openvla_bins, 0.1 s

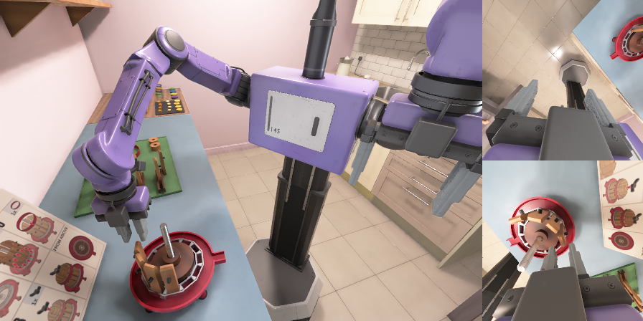R -244 169 499, -2 83 55, -99 5 -11, 25. L 220 39 309, -2 83 56, -81 -34 48, 94. Base. Camera 1468, 2 -83 -56

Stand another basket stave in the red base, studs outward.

126 123 134 129 140 135 69 128 128 128 128 128 128 255 128 128 128
